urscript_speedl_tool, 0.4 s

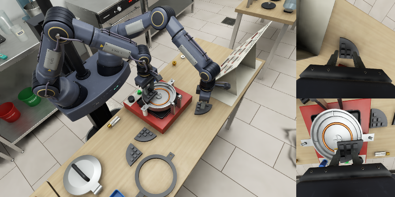R -81 709 616, 1 100 0, -66 1 -75, 35. L 196 808 587, 0 100 0, -33 0 -94, 46. Base. Camera 1692, -9 78 62, 99 12 0

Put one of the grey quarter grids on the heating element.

speedl(in_tool([-0.001, 0.000, 0.022, 0.00, 0.00, 0.00]), a=5) # right
rq_move(255) # right
speedl(in_tool([0.000, 0.000, 0.000, 0.00, 0.00, 0.00]), a=5) # left
rq_move(148) # left
set_base([0.000, 0.000, 0.000])
